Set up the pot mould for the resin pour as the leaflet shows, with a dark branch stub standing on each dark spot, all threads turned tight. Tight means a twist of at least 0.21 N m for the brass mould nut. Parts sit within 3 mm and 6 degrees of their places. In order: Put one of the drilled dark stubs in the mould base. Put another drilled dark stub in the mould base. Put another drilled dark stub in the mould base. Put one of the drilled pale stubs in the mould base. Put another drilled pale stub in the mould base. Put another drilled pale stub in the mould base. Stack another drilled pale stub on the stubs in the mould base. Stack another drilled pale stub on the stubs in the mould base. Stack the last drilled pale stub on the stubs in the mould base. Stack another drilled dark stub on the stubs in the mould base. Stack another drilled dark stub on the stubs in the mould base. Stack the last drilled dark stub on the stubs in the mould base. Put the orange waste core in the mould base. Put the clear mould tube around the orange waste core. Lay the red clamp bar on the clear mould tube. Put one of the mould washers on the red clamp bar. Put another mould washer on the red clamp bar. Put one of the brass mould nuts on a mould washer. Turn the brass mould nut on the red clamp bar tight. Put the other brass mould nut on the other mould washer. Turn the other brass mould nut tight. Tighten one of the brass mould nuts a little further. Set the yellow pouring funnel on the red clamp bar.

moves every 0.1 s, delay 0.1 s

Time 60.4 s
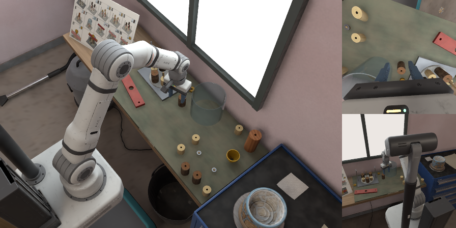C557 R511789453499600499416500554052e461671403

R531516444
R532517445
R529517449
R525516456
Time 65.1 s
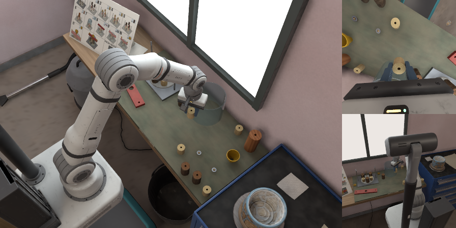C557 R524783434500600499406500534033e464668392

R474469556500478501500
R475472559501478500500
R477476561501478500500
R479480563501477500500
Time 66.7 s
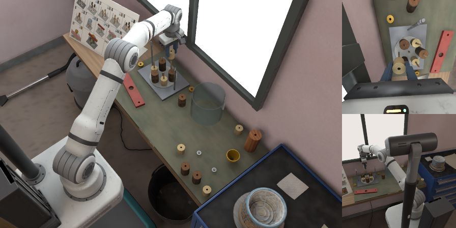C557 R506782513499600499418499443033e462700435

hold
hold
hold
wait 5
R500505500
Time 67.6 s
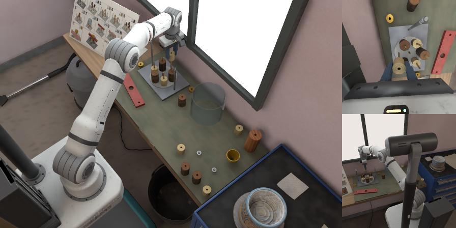C557 R506784513499600499418499443033e462700436

R500510499
R500512499
R500511500500500499500
R500517500
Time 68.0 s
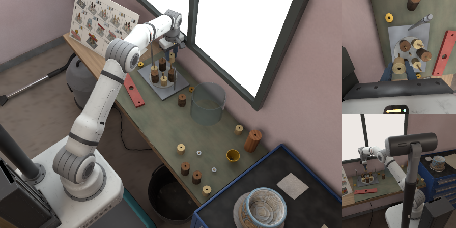C557 R506788513499600499418499443033e463701436

R499527500
R500535500
R500538500
R500532500
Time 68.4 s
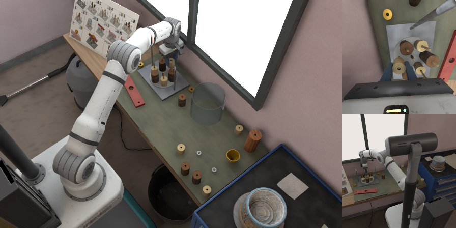C557 R506799513500600499418500443033e463705438

R500525500
R500515500
R500509499
hold
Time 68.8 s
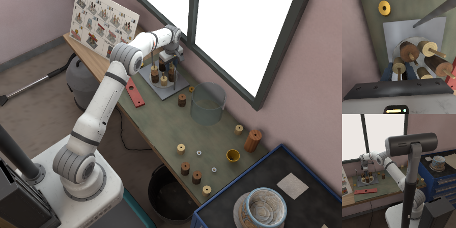C557 R506808513500600499418500443033e465710440

hold
hold
R500500500500500500519
hold
hold
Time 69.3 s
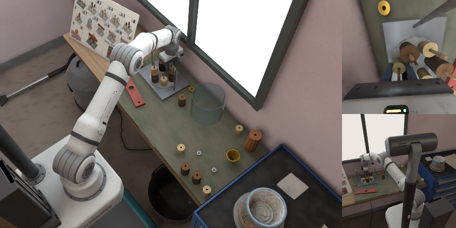C557 R506809513500600499418500443035e465710440

hold
R499497500
R499488500
R500475500
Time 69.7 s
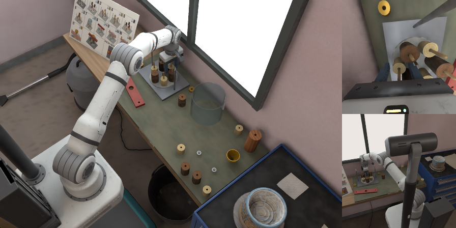C557 R506809513500600499418500443052e465710440

R500458499
R500447496
R501446483
R502453466500501500500
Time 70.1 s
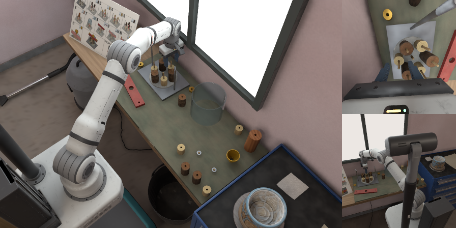C557 R506794513500600500418500443052e463703437

R506466448499503500500
R510476437498505500500
R513488432498507499500
R515494431498509499500
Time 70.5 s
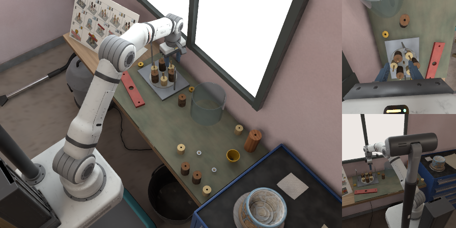C557 R507779495500600499416500446052e461685423

R515499430497510499500
R516501430497509499500
R516503430497509499500
R517504430497509499500
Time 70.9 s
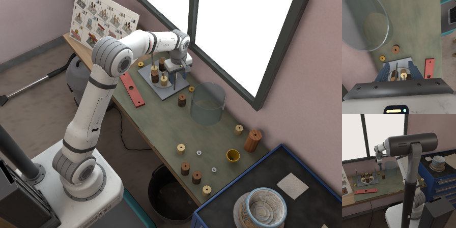C557 R512778470501600496411500455052e460673408

R517505430497510499500
R518506431497509499500
R517507431497509499500
R518507431497509499500
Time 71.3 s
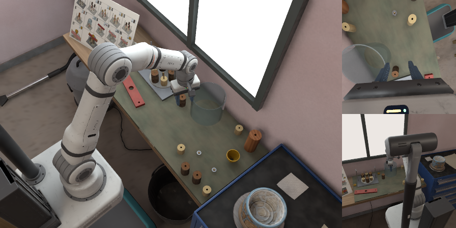C557 R519780442502600493405500467052e461667395

R518508431497509499500
R518509431497508499500
R517510431497507500500
R518511432497507500500
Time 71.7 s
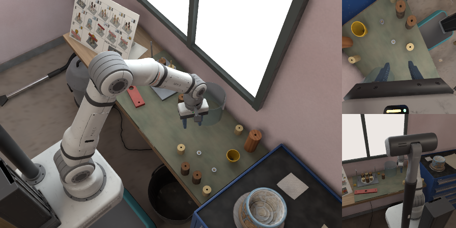C557 R526783411502599489402500480052e463664384

R518512432497507500500
R518514433497506499500
R518517433498504499500
R517520436
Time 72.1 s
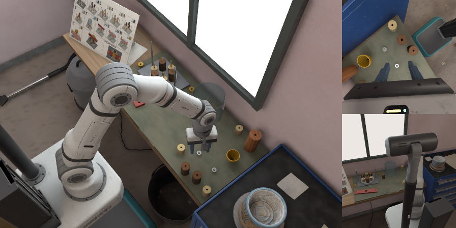C557 R532788384500599486401499490052e468665374

R515523444
R511524456
R507522471
R504517483
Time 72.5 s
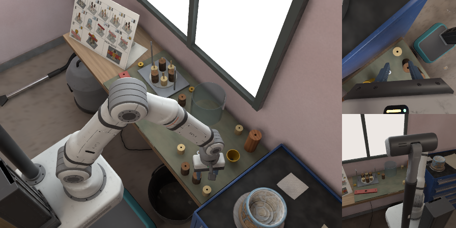C557 R537796364500599486400499491052e476669365

R502509492
hold
hold
hold
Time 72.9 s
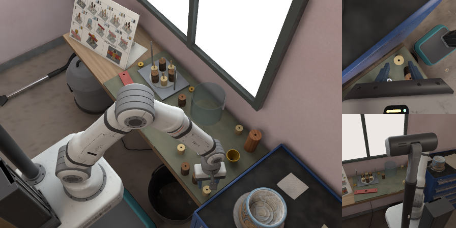C557 R539801357501599486400499491052e480671363

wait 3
R501512499500501500500
R501523498
R501529497
R500525497
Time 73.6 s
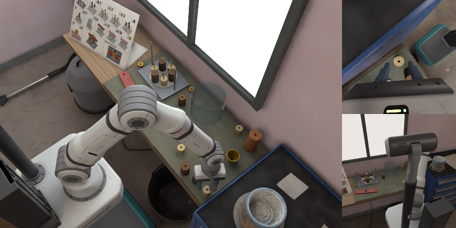C557 R539804357501599486400499492052e483673363

R499518497
R500510498
R501504499
R500501500
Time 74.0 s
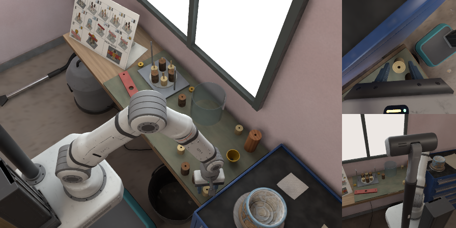C557 R539813356500599486400499492052e488678363

hold
hold
R500499500500500500494
hold
hold
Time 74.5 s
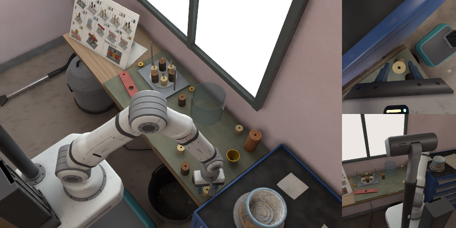C557 R539814356501599486400499492052e488678363

R500500500500500500494
R500500500500500500494
R500500500500500500494
R500500500500500500494
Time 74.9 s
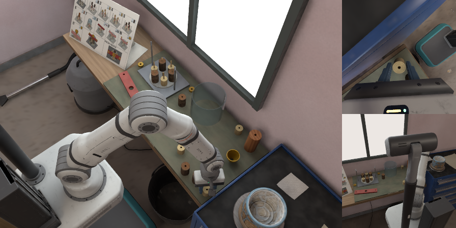C557 R539814356501599486400499492036e488678363

R500500500500500500494
R500500500500500500494
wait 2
R500500500500500500494
R500494500
R500483500
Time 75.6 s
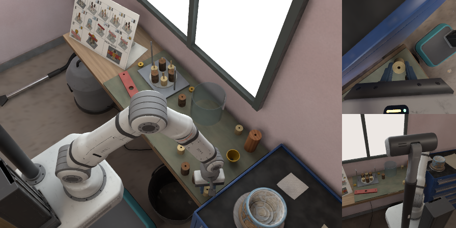C557 R539814356501599486400499492032e488678363

R500468501
R500455503
R499450513
R496451529
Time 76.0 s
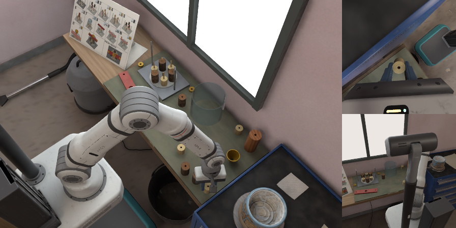C557 R539803356501599486400500492032e481672363

R493458546500501501500
R491464556
R489470560500502500500
R487473562
